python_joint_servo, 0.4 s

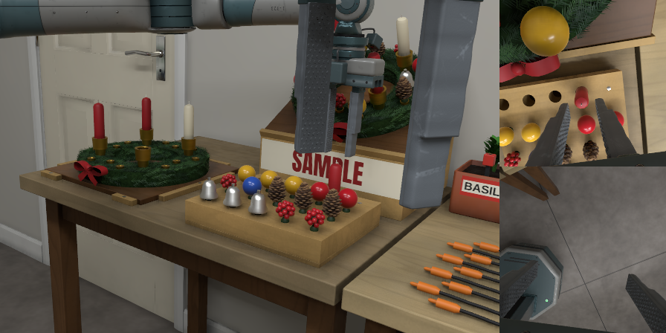R joints -19 125 25 120 -60 76 -140, 456 -394 268, 0 0 -100, 0 -100 0, 128. L joints 93 14 -90 57 -88 93 -106, 764 107 143, 0 0 -100, 51 -86 0, 37. Torso joints 618. Base. Camera 244 -697 358, 38 89 -26, 92 -38 4
right.servo_j([-0.331, 2.173, 0.441, 2.102, -1.053, 1.328, -2.441])
right.gripper.move(0.128)
left.servo_j([1.629, 0.251, -1.566, 1.003, -1.534, 1.616, -1.849])
left.gripper.move(0.037)
torso.move(0.618)
base.move(0.000, 0.000, 0.000)

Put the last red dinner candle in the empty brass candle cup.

left.servo_j([1.614, 0.259, -1.571, 1.013, -1.542, 1.601, -1.839])
